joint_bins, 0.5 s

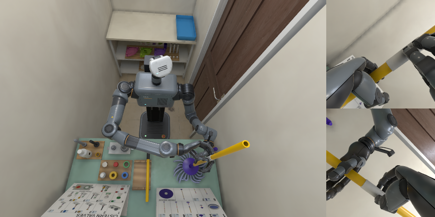R joints 85 29 -68 88 -5 14 3, 528 283 1322, 61 79 6, -79 61 2, 16, tips 17 35 122, 25 67 124, 6 68 124, -14 66 120. L joints 4 16 15 138 41 -54 79, 561 263 1219, 57 -82 0, -82 -57 -2, 35, tips 17 -22 124, 26 -73 125, 6 -73 124, -15 -73 121. Torso joints 683. Base. Camera 616 6 2051, -44 5 -90, -1 100 6

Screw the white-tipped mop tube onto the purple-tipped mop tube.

128 128 128 128 128 128 128 3 128 128 128 128 128 128 128 128 128 128 128 128 113 138 157 134 166 125 117 95 128 128 128 128 128 128 128 128 128 128 128 128 128 128 128 128
